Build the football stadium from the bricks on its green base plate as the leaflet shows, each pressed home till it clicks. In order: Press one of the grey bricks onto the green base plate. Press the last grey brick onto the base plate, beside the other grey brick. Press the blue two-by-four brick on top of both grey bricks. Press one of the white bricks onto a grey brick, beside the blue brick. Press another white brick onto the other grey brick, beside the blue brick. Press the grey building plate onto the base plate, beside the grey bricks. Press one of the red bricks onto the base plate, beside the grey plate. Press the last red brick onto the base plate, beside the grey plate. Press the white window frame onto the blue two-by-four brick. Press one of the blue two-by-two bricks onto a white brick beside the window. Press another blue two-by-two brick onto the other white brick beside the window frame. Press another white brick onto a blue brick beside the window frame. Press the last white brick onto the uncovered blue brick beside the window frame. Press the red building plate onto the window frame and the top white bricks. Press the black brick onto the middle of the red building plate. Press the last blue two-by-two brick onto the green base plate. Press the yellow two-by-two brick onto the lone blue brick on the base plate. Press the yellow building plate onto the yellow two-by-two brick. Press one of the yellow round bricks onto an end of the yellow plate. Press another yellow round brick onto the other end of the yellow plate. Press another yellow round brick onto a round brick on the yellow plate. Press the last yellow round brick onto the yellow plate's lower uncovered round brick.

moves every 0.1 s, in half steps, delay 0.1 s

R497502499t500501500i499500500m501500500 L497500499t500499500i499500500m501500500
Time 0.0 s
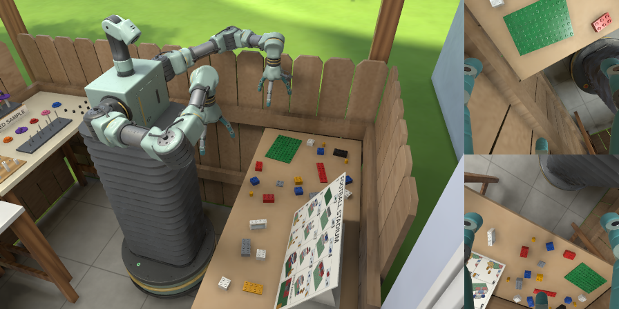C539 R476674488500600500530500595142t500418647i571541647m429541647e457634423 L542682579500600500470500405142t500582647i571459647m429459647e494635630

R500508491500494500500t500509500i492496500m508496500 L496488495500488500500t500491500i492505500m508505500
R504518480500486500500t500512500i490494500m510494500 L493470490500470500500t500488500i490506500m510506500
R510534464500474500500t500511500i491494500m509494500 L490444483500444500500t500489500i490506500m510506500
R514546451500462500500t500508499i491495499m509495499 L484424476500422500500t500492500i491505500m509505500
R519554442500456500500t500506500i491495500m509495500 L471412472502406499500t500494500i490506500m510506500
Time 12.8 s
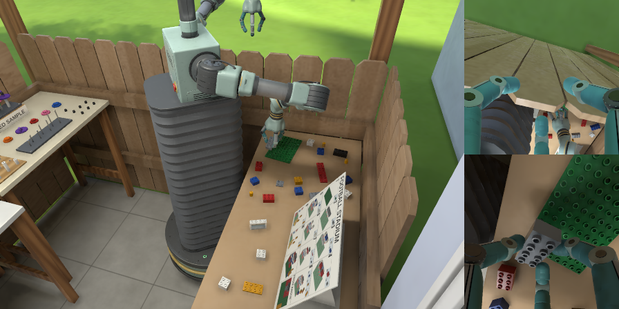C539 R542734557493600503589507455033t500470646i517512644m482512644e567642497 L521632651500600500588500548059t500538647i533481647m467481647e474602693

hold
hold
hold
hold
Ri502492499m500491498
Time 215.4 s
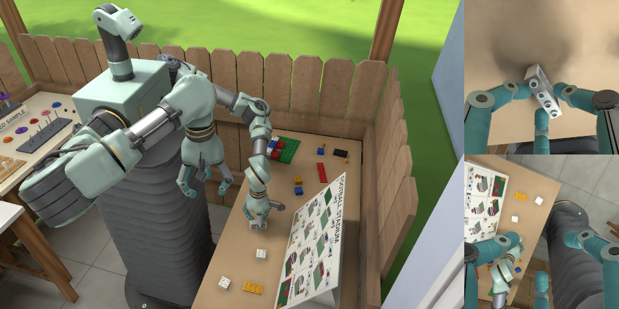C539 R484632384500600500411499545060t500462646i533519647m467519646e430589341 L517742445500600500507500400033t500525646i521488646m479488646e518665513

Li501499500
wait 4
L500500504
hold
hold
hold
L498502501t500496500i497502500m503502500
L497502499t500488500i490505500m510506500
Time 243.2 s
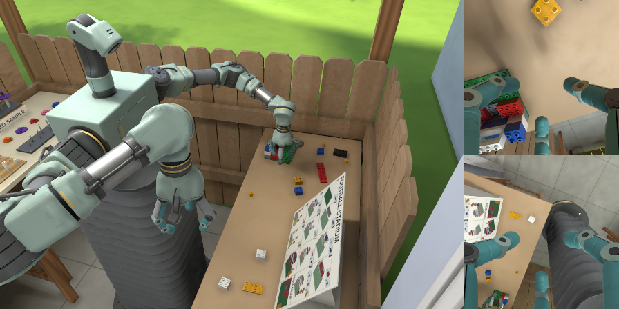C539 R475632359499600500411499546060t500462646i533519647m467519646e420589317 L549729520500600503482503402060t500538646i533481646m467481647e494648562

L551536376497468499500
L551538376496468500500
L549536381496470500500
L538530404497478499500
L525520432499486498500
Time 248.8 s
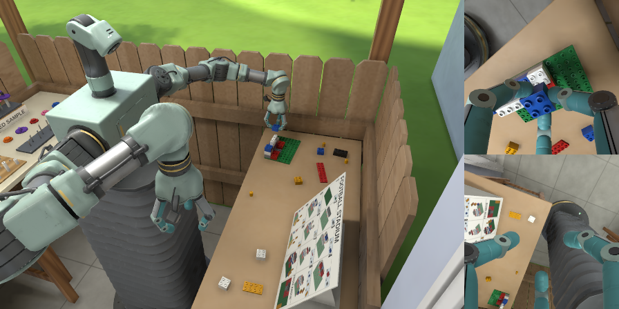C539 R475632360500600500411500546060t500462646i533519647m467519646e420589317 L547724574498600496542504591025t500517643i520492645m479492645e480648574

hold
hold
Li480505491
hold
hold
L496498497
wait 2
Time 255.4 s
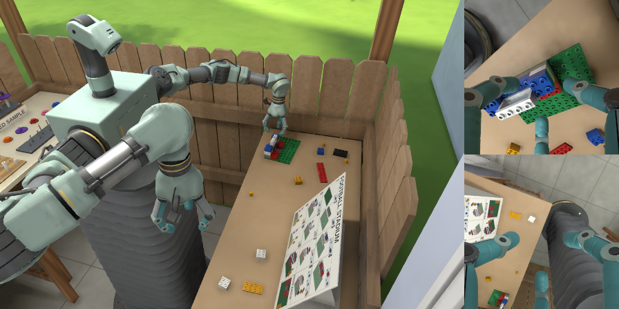C539 R475632360500600500411499546060t500462646i533519647m467519646e420589317 L546725571496600493543508590059t500537646i533481647m467482646e481649573

L474486373498558496500
L468506345497578495500
L467514338497584495500
L467518338497584495500
L467518338497584495500
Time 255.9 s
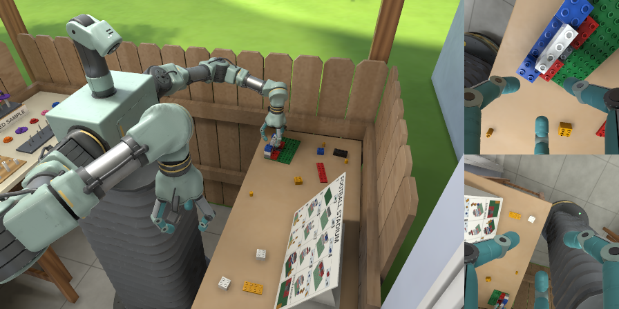C539 R475632359500600500411499546060t500462646i533519647m467519646e420589317 L541724543496600495579506561059t500538646i533481647m467482646e480648574

L468518340499584494500
L468518340499584494500
L470518339499584494500
L468518340498584496500
L468520340498584496500
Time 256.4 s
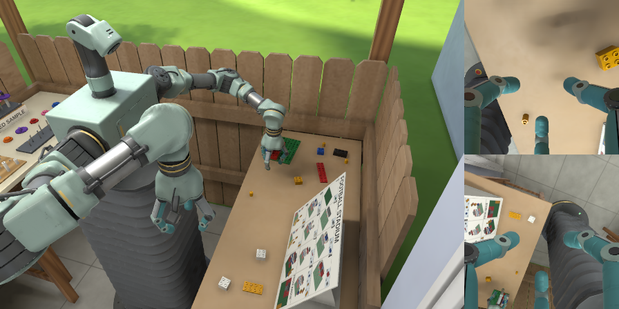C539 R474632359500600500411499546060t500462646i533519647m467519646e420589317 L535727508498600496600502502059t500538646i533481647m467482646e489656564

L468518340500584496500
L468520340500584496500
L468518340500584496500
L468518340499584498500
L468518340501584497500
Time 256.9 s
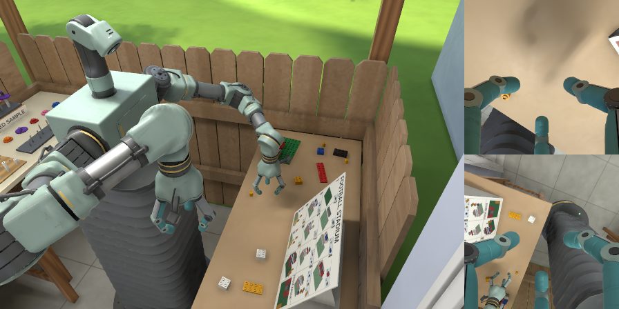C539 R474632359500600500411499546060t500462646i533519647m467519646e420589317 L529731473498600498581500442059t500538646i533481647m467482646e502663542

L468518340501584497500
L467520343501584497500
L467518343499582498500
L467518343499582498500e511502342
L469518342499584498500
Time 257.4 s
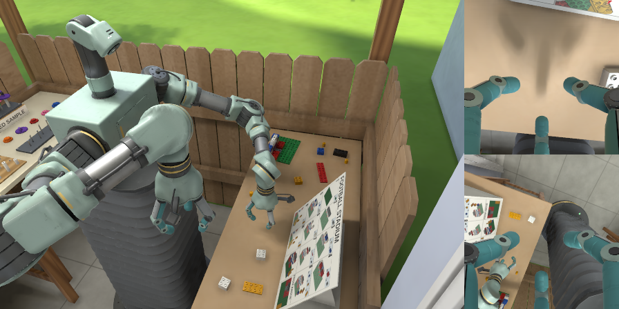C539 R474632359500600500411499546060t500462646i533519647m467519646e420589317 L522735439498600500531500405059t500538646i533481647m467482646e512664511

L469518348499580498500
L475514379499560498500
L482510416499536498500
L491506458
hold
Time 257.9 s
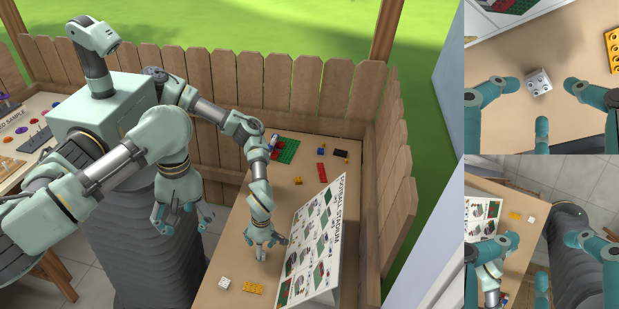C539 R474632358500600501411499546060t500462646i533519647m467519646e420589317 L517738411499600501485501401059t500538646i533481647m467482646e510663480

hold
hold
hold
hold
hold
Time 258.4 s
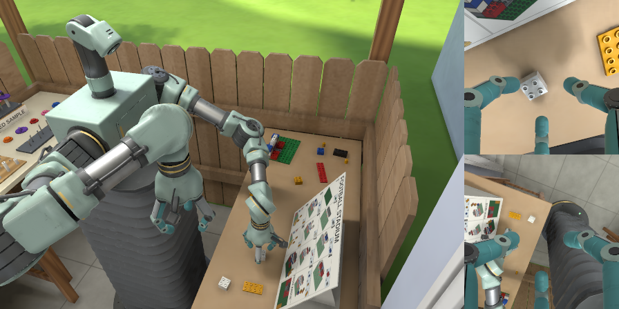C539 R474632359500600500411499546060t500462646i533519647m467519646e420589317 L517739410499600500484500401059t500538646i533481647m467482646e509664478

L499500503
L500502504
L501502506
hold
hold
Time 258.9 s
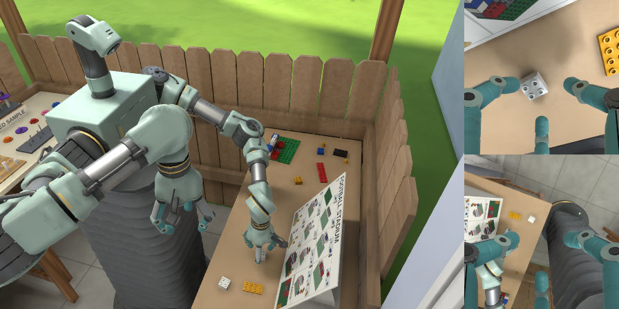C539 R474632359500600500411499546060t500462646i533519647m467519646e420589317 L517739410499600500484500401059t500538646i533481647m467482646e509664478

hold
L499520503t500496500i496502500m503502500
L502536504499498498500t500497499i496502499
L502546504t500492498i489506497m510506497
L501538502t500499500i498501500m502501500
L498526501t500493499i492505498m508504498
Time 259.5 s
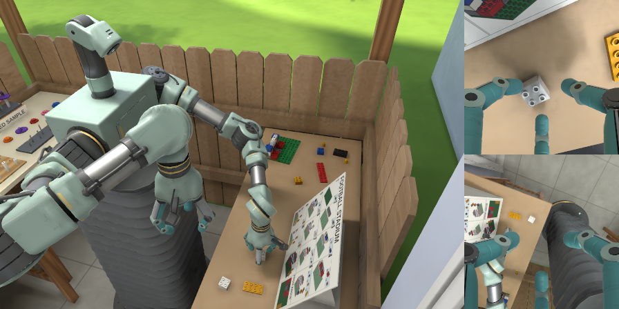C539 R474632359500600500411499546060t500462646i533519647m467519646e420589317 L518743410500600500485500401050t500534646i528484646m471484646e508666478

L498516501t500501502i503498502m497498502
Lt500501501i503498501
hold
hold
Lt500501500
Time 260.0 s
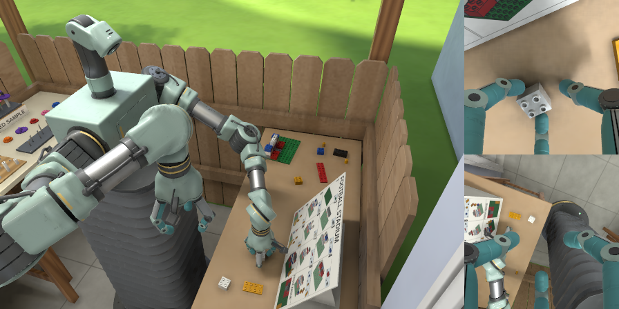C539 R474632359500600500411499546060t500462646i533519647m467519646e420589317 L518747410500600500485500401049t500532647i528484646m472484647e507668477

hold
Lt500496500i497502500m504502500
L500502504500498500500t500488500i490506500m511506500
Lt500488500
Lt500497500i498501500m502501500
Lt500498498i495503497m506503497
Lt500493496i487506494m513507493
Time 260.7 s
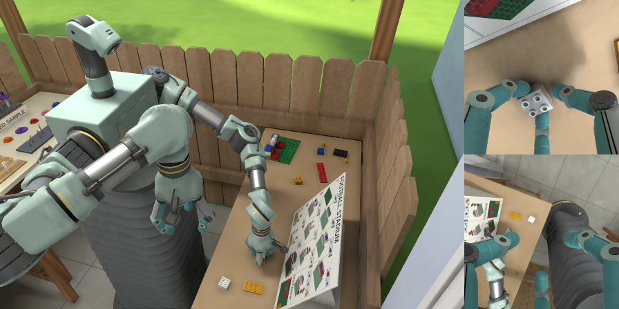C539 R474632359500600500411499546060t500462646i533519647m467519646e420589317 L518747410500600500486500401033t500522647i522488647m478488648e507668477

Lt500487494i480510490m520511489
Lt500489495i481509491
L499498503
L497486504t500494497m519506491
L498470505i481507491
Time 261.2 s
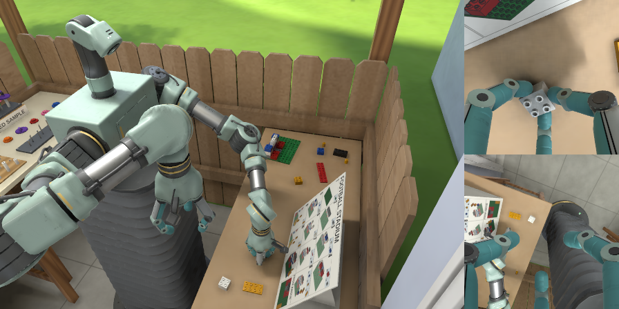C539 R474632359500600500411499546060t500462646i533519647m467519646e420589317 L518747410500600500486500401025t500516643i521492645m479492645e507668477

L500454518
L505446538
L509450578500504500500i481506491e531474578
L515460615500506500500
L517472643500508500500
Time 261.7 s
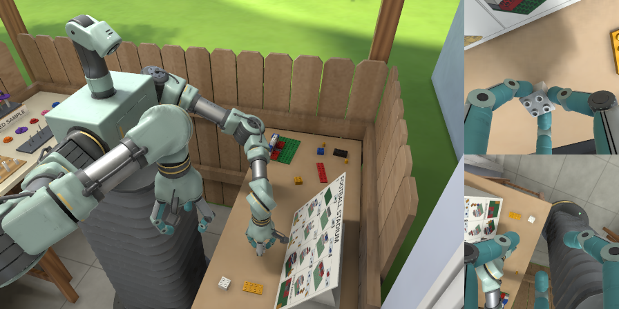C539 R474632359500600501411499546060t500462646i533519647m467519646e420589317 L518738415500600500485500401025t500516643i521492645m479492645e511663484

L520478652502510499500
L518482653503510501500
L517484651503510501500
L516484650503510501500
L519484651502510499500
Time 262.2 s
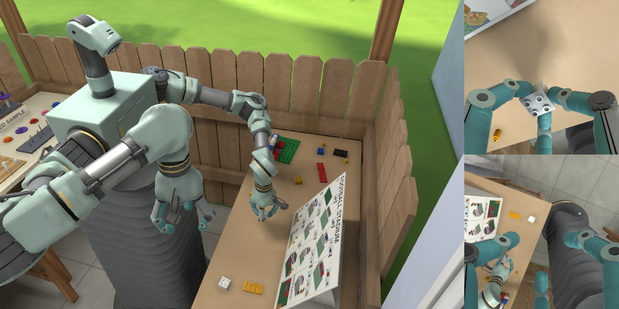C539 R474632359500600500411499546060t500462646i533519647m467519646e420589317 L523732447501600501479501402025t500516643i521492645m479492645e514657515

L519484651502510499500m520505491
L519484651502508499500
L517484651503508501500
L517484651503508501500
L517484651501510502500
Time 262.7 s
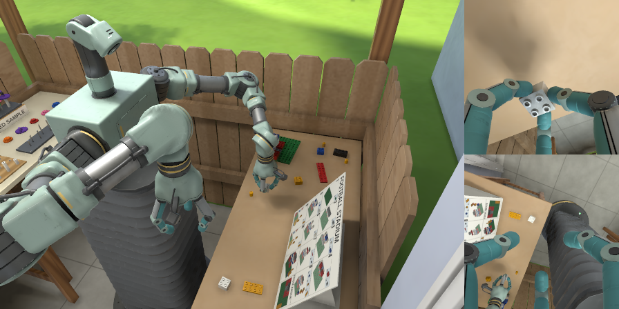C539 R474632359500600500411499546060t500462646i533519647m467519646e420589317 L527729480502600502472502404025t500516643i521492645m479492645e507649543

L519484651500510500500
L521484650502510499500i480505491
L518484649502508499500
L518484649503508501500
L518486649502510499500
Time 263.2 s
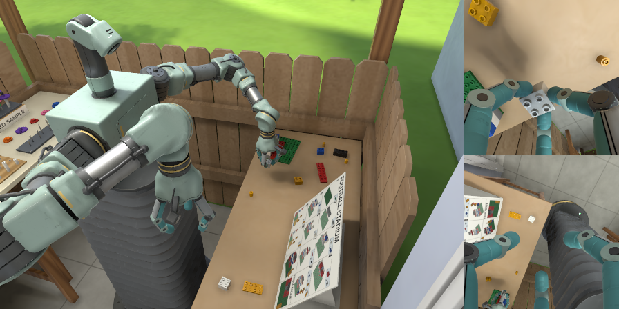C539 R474632359500600500411500546060t500462646i533519647m467519646e420589317 L531725512501600502465503406025t500516643i521491645m479492645e493640565

L518488649502510499500
L517494643502510499500
L512504612
L508516572502504499500
L502516532t500495498
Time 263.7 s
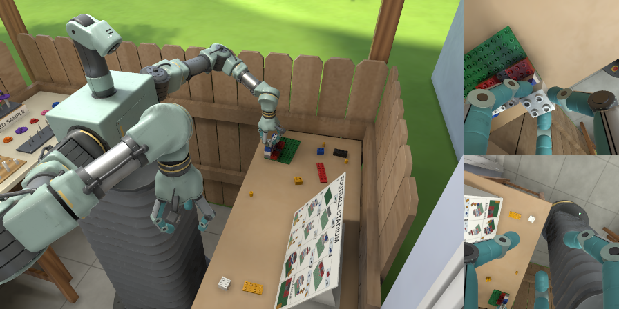C539 R474632359500600500411500546060t500462646i533519647m467519646e420589317 L535723544501600503459503409025t500516643i521491645m479492645e480635577

hold
hold
hold
hold
Lm520505491
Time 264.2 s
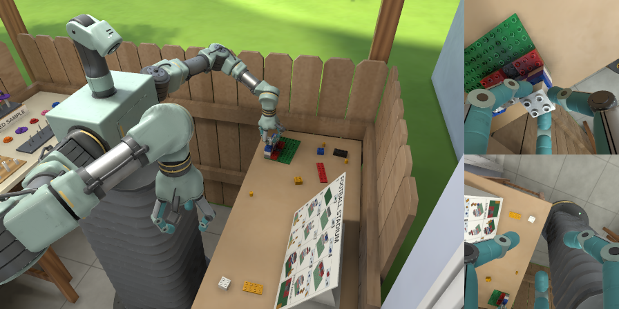C539 R475632359500600500411499546060t500462646i533519647m467519646e420589317 L536725548502600504458504409025t500516643i521491645m479492645e479635577

hold
hold
L498500496
hold
hold
hold
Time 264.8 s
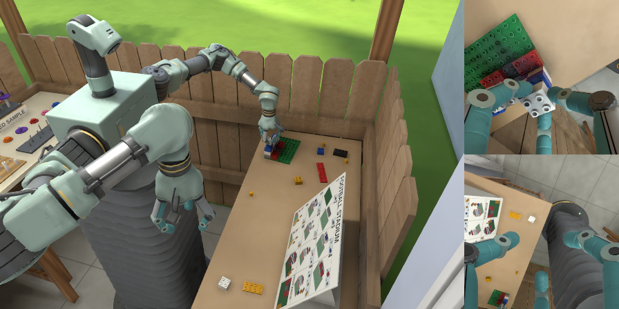C539 R475632359500600500411499546060t500462646i533519647m467519646e420589317 L536724548502600504458504409025t500516643i521491645m479492645e480635577

L494508501503502496500
L491514500504504494500
L491524500
L496526500
L498524501m520504491
L498520501
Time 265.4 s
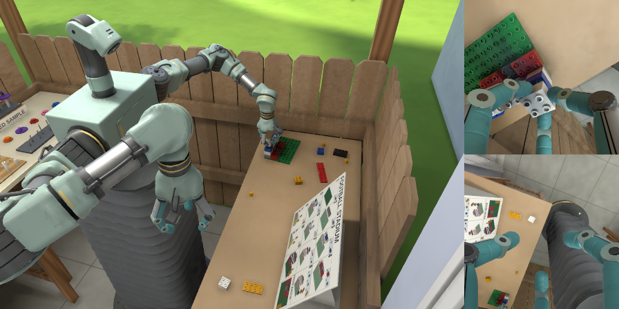C539 R474632359500600500411500546060t500462646i533519647m467519646e420589317 L535728548505600505457507410025t500516643i521491645m479492645e479636577

L497514499
Li479505490
L500504500
L501502502
L502502504
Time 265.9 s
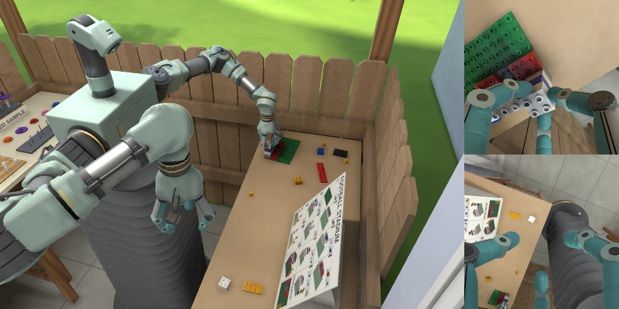C539 R475632359500600500411499546060t500462646i533519647m467519646e420589317 L535730548505600505457507410025t500516643i521491645m479492645e480637577

hold
L497500504i479504491
L495500503
L494502501
L495502498m521504491
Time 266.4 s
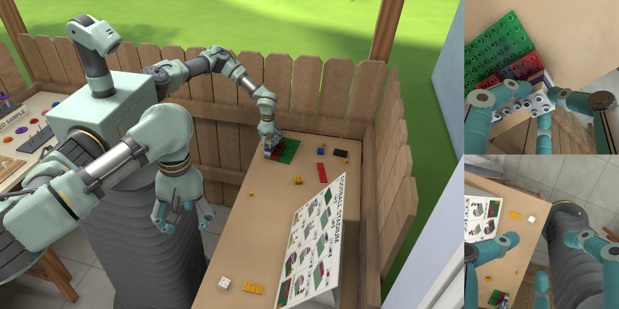C539 R475632359500600500411499546060t500462646i533519647m467519646e420589317 L535730549505600505457507410025t500516643i521491645m479492645e480637577

L496502495i479505490
L497502495
L498502496
L500502500
hold
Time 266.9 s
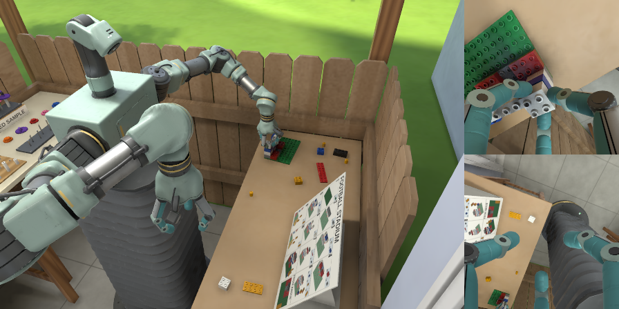C539 R474632359500600500411500546060t500462646i533519647m467519646e420589317 L535731548505600505457507410025t500516643i521491645m479492645e480637577

L498504501
hold
hold
hold
L498508501
L498514501
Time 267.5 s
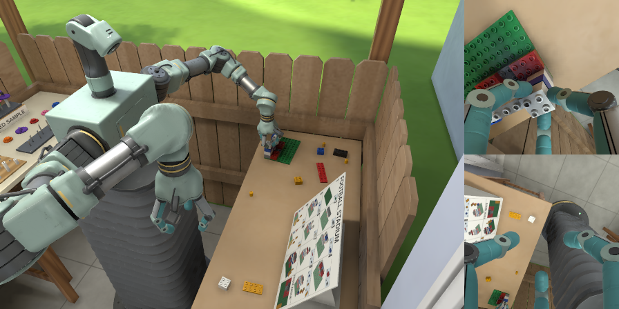C539 R474632359500600500411500546060t500462646i533519647m467519646e420589317 L535731548505600505457507410025t500516643i521491645m479492645e480637577

L498518501
L498518501i479504491
L498518501
L498516501
L498518501
L498520501t500496498
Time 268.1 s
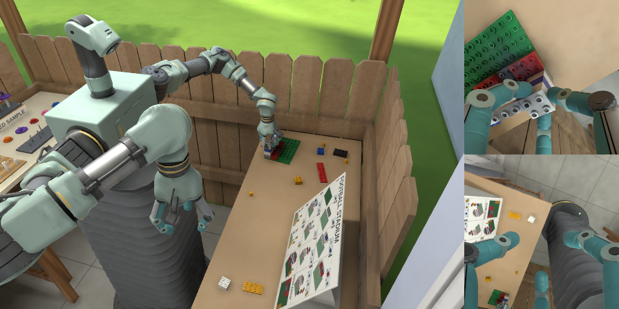C539 R474632359500600500411500546060t500462646i533519647m467519646e421589317 L535732548505600505457507410025t500516643i521491645m479492645e481638576

Li480504491m521504491
Lt500495498i483508492m519507492
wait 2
L498506501t500497499i491503497m510503497
L498508501t500499500i500499500m501500500
L498510501500502500500t500501500i501499500m499499500
Lt500503500i502498500m498498500
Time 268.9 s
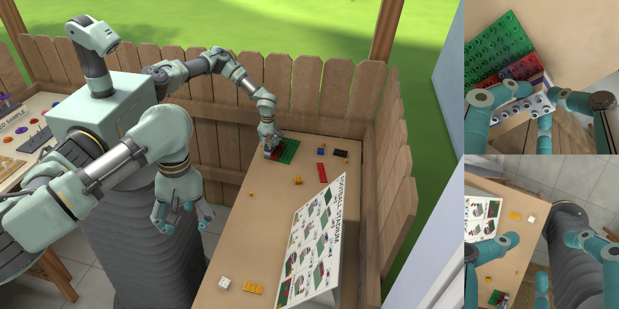C539 R474632359500600500411499546060t500462646i533519647m467519646e421589317 L535732548505600505457507410026t500516643i522491645m478492645e481638576

Lt500504500i502498500m498498500
Lt500512502i507495501m494494501
Lt500516502i510492501m490491501
Lt500515502i508493501m492492501
L497492499t500509502i505495501
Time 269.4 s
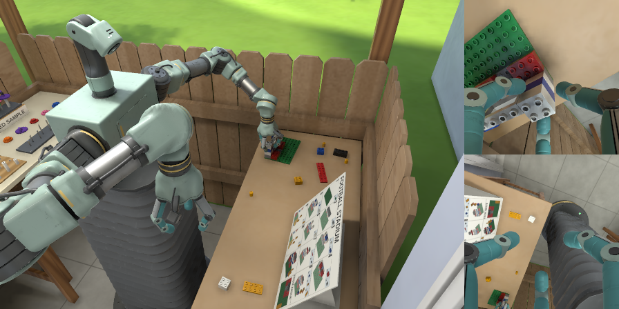C539 R474632359500600500411500546060t500462646i533519647m467519646e420589317 L535733548505600505456507410049t500530645i530485645m470485646e481638576

L497482499t500505502
L497466499
L496454497
L492448484
L487450460
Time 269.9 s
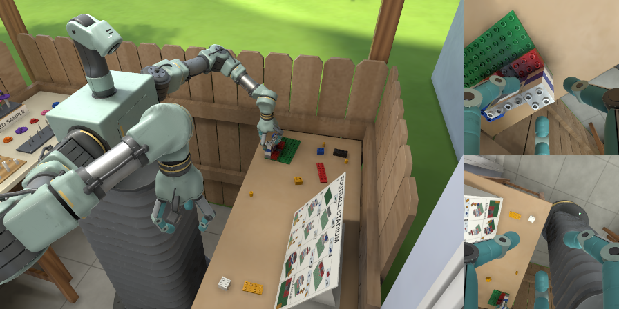C539 R475632359500600500411499546060t500462646i533519647m467519646e420589317 L535727548505600505456507410059t500538647i533482646m467482646e479636577

L473468420
L462486383499500503500
L453504356
L452512350
L452516348498502501500
